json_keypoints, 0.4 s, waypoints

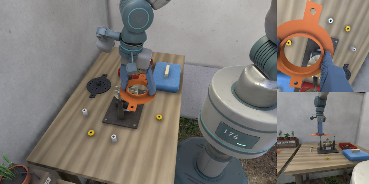R 344 -396 211, 5 -13 -99, 32 -94 14, 79. Base. Camera 711 -124 620, -61 -38 -69, -52 85 0
{"arm": {"points": [338.1, -380.8, 329.5, 328.5, -349.6, 203.8, 359.8, -442.7, 217.4]}, "base": [0.0, 0.0, 0.000]}

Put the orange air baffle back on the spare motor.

{"arm": {"points": [275.1, -479.2, 313.6, 266.4, -453.4, 188.4, 294.5, -537.3, 201.2]}, "base": [-0.1, -0.1, 0.000]}
